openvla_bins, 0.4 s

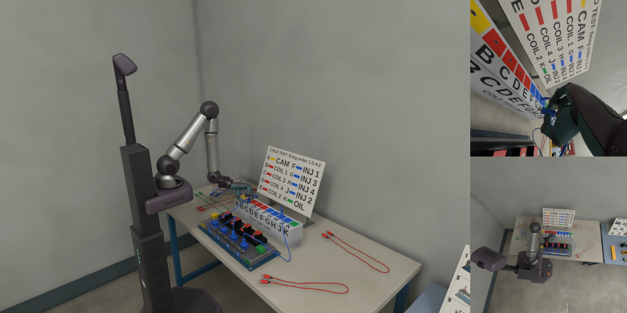R 80 244 1548, 45 85 -25, 88 -39 26, 2, tips 18 34 106, 19 56 107, 6 45 62, -10 43 56, -22 42 51. Base. Camera 903, -4 -95 -32

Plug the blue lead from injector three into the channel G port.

150 123 101 85 102 116 0 128 127 129 128 130 130 128 128 128 128 128 128 128 128 128 128 128 128
